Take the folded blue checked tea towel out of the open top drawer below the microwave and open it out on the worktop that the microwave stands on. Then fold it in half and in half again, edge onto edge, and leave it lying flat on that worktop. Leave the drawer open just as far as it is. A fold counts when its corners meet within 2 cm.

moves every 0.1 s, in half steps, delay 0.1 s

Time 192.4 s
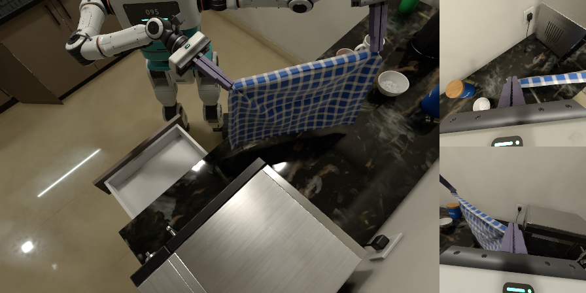C563 R493654378574528439437500423002e370657425 L598655403514582444403500476002e558661473

R494494540 L492490542502498500500e510496544
R494494536 L494494534e508496542
R495494532 L495496532e506496538
R497496520 L497498520502500502500e503494524
Le500496506
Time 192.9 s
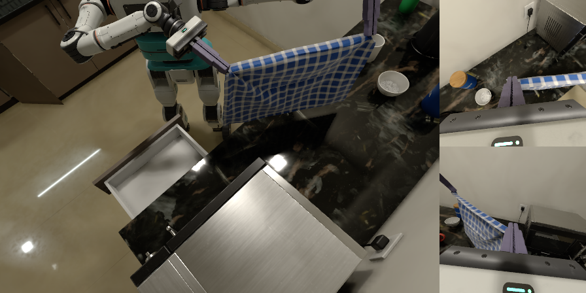C563 R491652389574528439437500423002e369655425 L596653414514583445403500475002e560659484

hold
R500500498
hold
hold
L500500502
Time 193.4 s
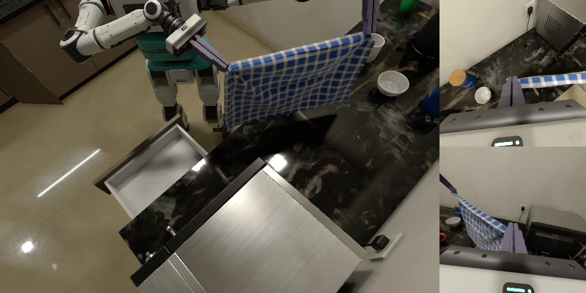C563 R491652389574528439437500423002e369655425 L596653414514583446403500475002e560659483

R498500500
R498498502
hold
hold
hold
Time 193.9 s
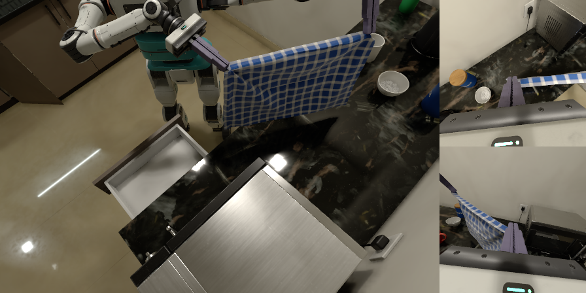C563 R491651389574528439437500422002e369655425 L596653415514583446403500475002e560659484

hold
hold
hold
hold
hold
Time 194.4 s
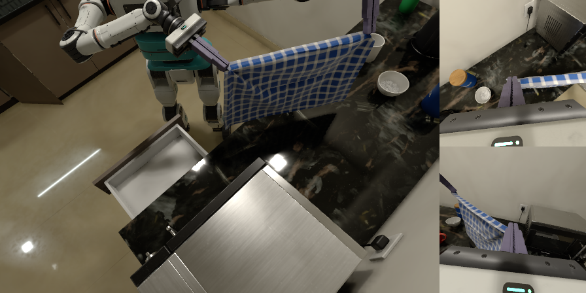C563 R491651389574528439437500423002e369655425 L596653415514583446403500475002e560659484

hold
hold
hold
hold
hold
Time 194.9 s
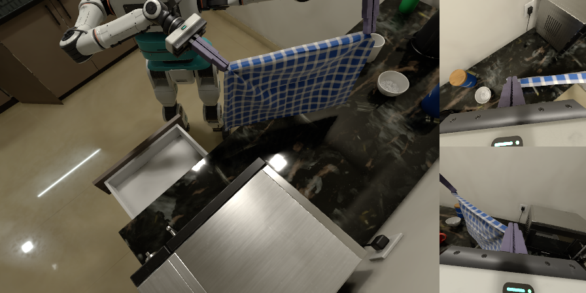C563 R491651389574528439437500423002e369655425 L596653415514583446403500475002e560659484

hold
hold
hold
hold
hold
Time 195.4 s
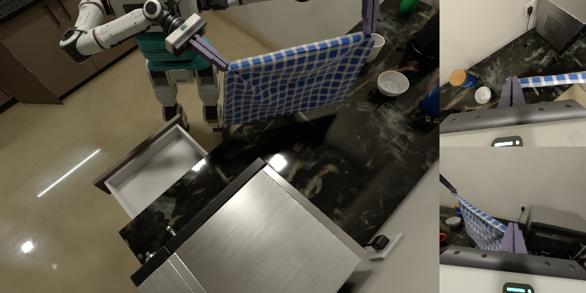C563 R491651389574528439437500423002e369655425 L596653415514583446403500475002e560659484

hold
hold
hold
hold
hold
